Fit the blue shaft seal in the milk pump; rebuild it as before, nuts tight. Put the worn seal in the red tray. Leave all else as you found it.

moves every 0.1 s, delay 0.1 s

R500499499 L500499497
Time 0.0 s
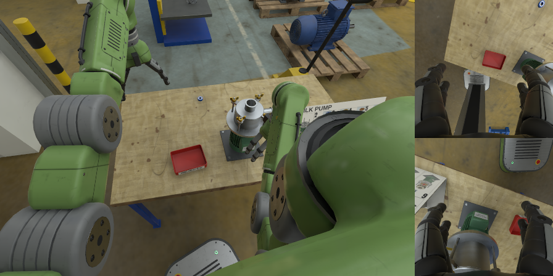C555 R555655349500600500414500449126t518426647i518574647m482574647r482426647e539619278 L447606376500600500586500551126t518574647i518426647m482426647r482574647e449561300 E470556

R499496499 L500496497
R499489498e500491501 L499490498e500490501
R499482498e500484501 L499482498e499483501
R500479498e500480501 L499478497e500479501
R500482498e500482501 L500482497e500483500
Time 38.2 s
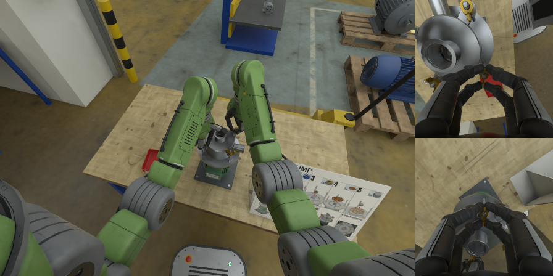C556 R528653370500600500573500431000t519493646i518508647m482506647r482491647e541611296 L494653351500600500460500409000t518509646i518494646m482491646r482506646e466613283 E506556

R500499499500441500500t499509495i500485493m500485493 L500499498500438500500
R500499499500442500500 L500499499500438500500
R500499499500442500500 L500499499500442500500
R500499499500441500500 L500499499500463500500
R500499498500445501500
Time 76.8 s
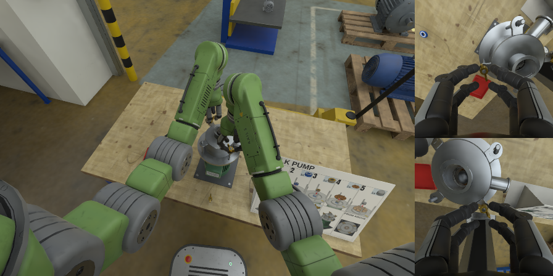C556 R521644344500600500599500483017t519484646i518516647m482516646r482483647e541605273 L502644378500600500519500402018t518517647i518484647m482484646r482516646e476609310 E506556

R500499499500562500500 L500499498500562500500
R500500499500562500500 L500499498500562500500
R500501498500562500500 L499501498500562500500
R500499499500561500500 L499498499500561500500
R500499499500561499500 L499499499500561500500
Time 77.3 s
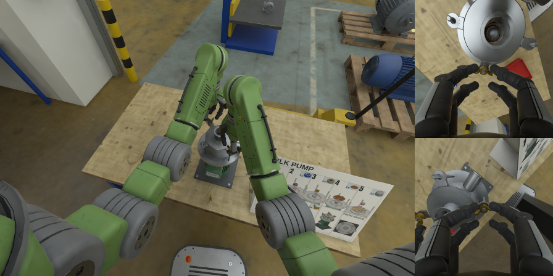C556 R521646344500600500527500404017t519483646i518517647m482517647r482483647e541611274 L502646378500600500419500441018t518517647i518483647m482483646r482517646e475606309 E506556

R500499499500562499500 L500499499500562500500
R499499499500562500500 L500499498500562500500
R499499499500562500500 L500498498500562500500
R500499499500562500500 L500499498500562500500
R500499498500562500500 L500500499500562500500
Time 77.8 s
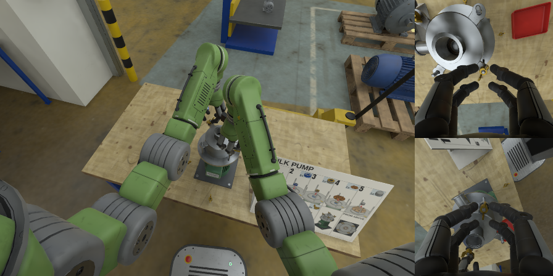C556 R521646344500600500425500434017t519483646i518517647m482517647r482483647e541611275 L502646378500600500412500547018t518517647i518483647m482483646r482517646e475602308 E506556

R500500498500562500500 L500499499500561500500
R500500499500561500500 L499499499500561500500
R500499499500561500500 L499499498500562500500
R500499499500562500500 L499499498500562500500
R500499499500562500500 L500499499500562499500
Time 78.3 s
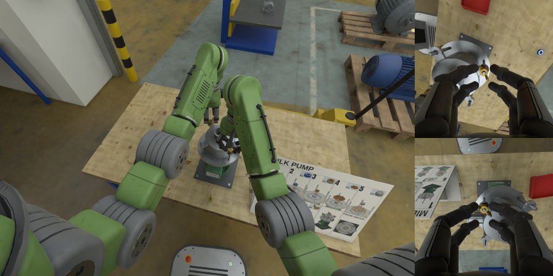C556 R521646344500600500408500538017t519483646i518517647m482517647r482483647e541611275 L502646378500600500504500600018t518517647i518483647m482483646r482517646e474597307 E506556

R500499499501562500500 L500499499500562499500
R500499499501562500500 L500499499501562500500
R500500498500562500500 L500499498501561500500e500496500
R500500498500562500500 L500499498500561500500
R500499499500562500500 L499499499500562500500e500500502
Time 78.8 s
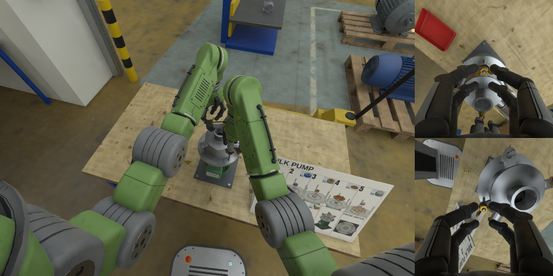C556 R521646344500600500495500600017t519483646i518517647m482517647r482483647e541611275 L502646378500600500592500540018t518517647i518483647m482483646r482517646e474593306 E506556

R499499499500562500500 L499499499500562500500e500502502
R500499499500558500500 L499500499500562500500
R500499499500537500500 L500498499500562499500e500497502
R500500498500514500500 L500499499500558499500
L500499499500537500500e500500502
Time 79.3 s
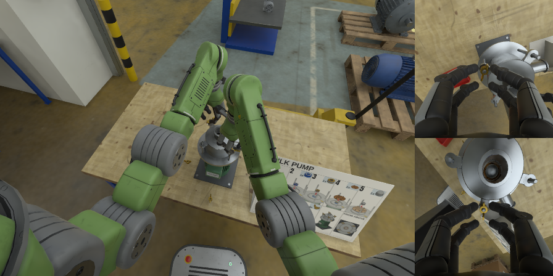C556 R521645344500600500574500567017t519483646i518517647m482517647r482483647e541610275 L502645378500600500576500435018t518517647i518483647m482483646r482517646e474591306 E506556

R500499499 L500499498500514500500
hold
hold
Rt500502500i500496500m500497500r500503500 L499508499t500497500i500503500m500502500r500498500
R499501499t500505500i500494500m500495500r500505500 L499515499501499500500t500494500i500505500m500504500r500496500
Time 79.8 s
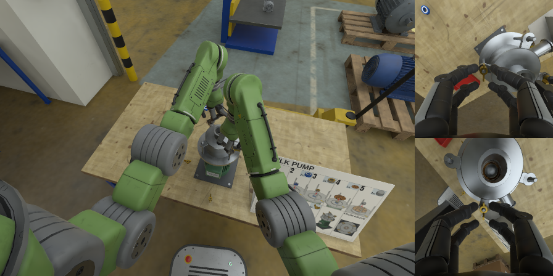C556 R521645344500600500574500567017t519483646i518517647m482517647r482483647e541610275 L502645378500600500560499420018t518517647i518483647m482483646r482517646e474591306 E506556

R499508498r500505500 L500512499m500504500r500496500
R500514498501499500500t500505500i500494500m500495500r500505500 L500504499500499500500t500494500i500505500m500504500r500496500
R500512499t500505500i500494500m500495500r500505500 Lt500495500i500505500m500504500r500496500
R500504499t500505500i500494500m500495500r500505500 L500499498500496500500t500495500i500505500m500504500r500496500
Rt500505500i500499499m500495500r500506500 L500499499500476500500t500500499i500505500m500505500r500496500
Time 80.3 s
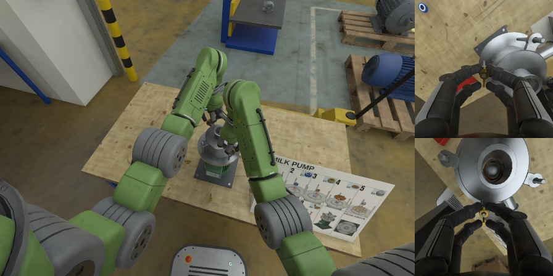C556 R521649344500600500574500568003t519491646i518509648m482510647r482490647e541614274 L502650378500600500561500421003t518510647i518490647m482489646r482511646e474593306 E506556

R500500498500496500500t500501500i500496499m500497500r500502500 L499499499500453500500i500505500m500505500r500495500
R500500499500476500500t500504498i500490496m500494497r500507497 L499500499500441500500t500500499i500501500m500500499r500495500
R500500499500453500500t500507496i500483492m500489494r500512493 L500500499500439500500t500496499i500502499m500503499r500499499
R500500499500441500500t500510495i500481491m500486493r500517492 L500499499500438501500t500492497i500507496m500508496r500494497
R500499499500439500500r500516492 L499499499500438501500t500488495i500513493m500515493r500490494
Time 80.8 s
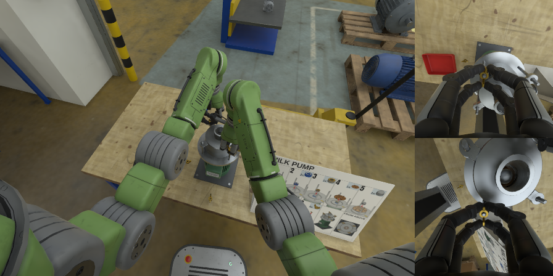C556 R521649344500600500537500593000t519493646i518508647m482507646r482492647e541613274 L502649378500600500600500497001t518511647i518494647m482490647r482507647e474598306 E506556

R500499499500439500500r500515493 L499499499501438500500t500488495i500515493m500516493r500487494
R500499499500438500500i500483492 L499499499501438500500i500514493r500487494
R500499499500438500500 L499499499500438500500m500514494
R500499499500438500500 L499499500500438500500
R500499499501438500500 L499499500500438500500
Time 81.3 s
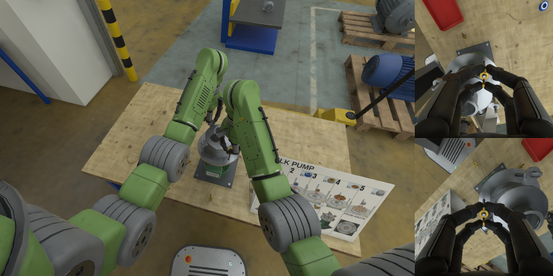C556 R521649344500600500433500574000t519493646i518508647m482507646r482492647e542608273 L502650378500600500546500589000t518510647i518495646m482492646r482507646e474603307 E506556

R500499499501438500500e500496500 L499499499500438500500e501503503
R500499499500438500500e500500502 L498499499500438500500e499499501
R500499499500438500500 L498499499500438500500
R500499499500438500500 L498499499500438500500
R500499498501438499500 L498499499499438500500
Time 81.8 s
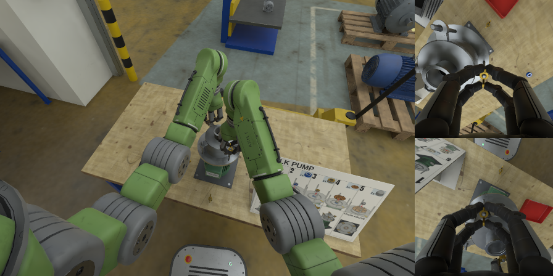C556 R521650344499600500404499471000t519493646i518508647m482507646r482492647e542605272 L502650378500600500440500580000t518509647i518494646m482492646r482507646e474606307 E506556

R500499499501438499500 L498499499499438500500
R500499499500438500500 L498499499500438500500
R500499499500438500500e500492502 L498499499500438501500e502512505
R500499499500438500500 L498499499500438500500
R500499499500438500500 L499499499500438500500
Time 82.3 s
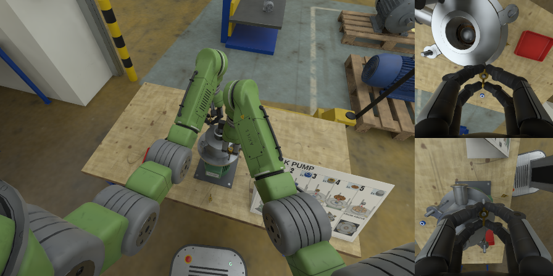C556 R521650344500600500484500401000t519493646i518508647m482507646r482492647e542600271 L502650378500600500402500480000t518509647i518494646m482491646r482506646e475611309 E506556

R500499499500438500500 L499499498500438500500
R500499499501438500500 L499499498500438500500
R500499499501438501500e499525505 L499499499500438500500e499498501
R500499499500438501500e499523506 L499498498500438500500
R500499499500438500500e499509504 L499499499500438500500e500500501
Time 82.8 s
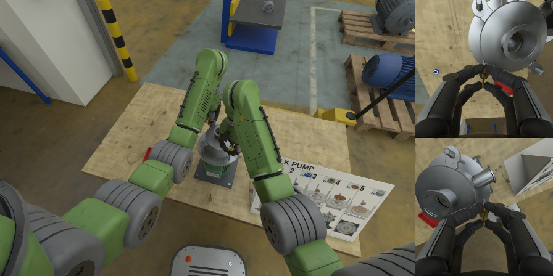C556 R521649344500600500582500442000t519493646i518508647m482507646r482492647e542603271 L502650378500600500475500403000t518509647i518494646m482491646r482506646e476613310 E506556

R500499499500438500500e499499502 L499499499500438500500e500499502
R499499499500438500500e500499501 L499498498500442500500e500497501
R500499499500437500500 L499499499500463500500
R500499499500441500500e500494500 L499499499500485499500
R500499499500463500500
